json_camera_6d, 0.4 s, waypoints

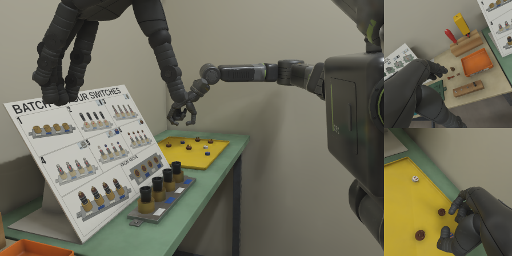R -37 -6 1175, 2 98 21, -99 -1 10, 14, tips 17 26 106, 17 67 108, 6 44 74, -10 40 66, -21 39 60. L -72 -38 315, 2 97 22, 99 1 -13, 96, tips 15 12 123, 21 -106 124, 4 -106 125, -13 -107 122, -28 -104 102. Base. Camera 343, -2 -98 -22
{"right": {"position": [-0.037, -0.006, 1.175], "rotation": [-0.099, 0.214, -0.972, -0.995, -0.005, 0.101], "gripper": 0.014, "thumb": [0.017, 0.026, 0.106], "index": [0.017, 0.067, 0.108], "middle": [0.006, 0.044, 0.074], "ring": [-0.010, 0.040, 0.066], "little": [-0.021, 0.039, 0.060]}, "left": {"position": [-0.072, -0.038, 0.315], "rotation": [0.133, -0.222, 0.966, 0.991, 0.012, -0.133], "gripper": 0.096, "thumb": [0.015, 0.012, 0.123], "index": [0.021, -0.106, 0.124], "middle": [0.004, -0.106, 0.125], "ring": [-0.013, -0.107, 0.122], "little": [-0.028, -0.104, 0.102]}, "base": [0.000, 0.000, 0.000]}

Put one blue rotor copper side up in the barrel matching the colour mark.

{"right": {"position": [-0.035, 0.031, 1.251], "rotation": [-0.013, 0.220, -0.975, -1.000, 0.007, 0.015], "gripper": 0.014, "thumb": [0.017, 0.026, 0.106], "index": [0.017, 0.068, 0.107], "middle": [0.006, 0.044, 0.074], "ring": [-0.010, 0.040, 0.066], "little": [-0.021, 0.039, 0.060]}, "left": {"position": [-0.072, -0.038, 0.315], "rotation": [0.133, -0.222, 0.966, 0.991, 0.012, -0.134], "gripper": 0.096, "thumb": [0.015, 0.012, 0.123], "index": [0.021, -0.106, 0.124], "middle": [0.004, -0.106, 0.125], "ring": [-0.013, -0.107, 0.122], "little": [-0.028, -0.104, 0.102]}, "base": [0.000, 0.000, 0.000]}
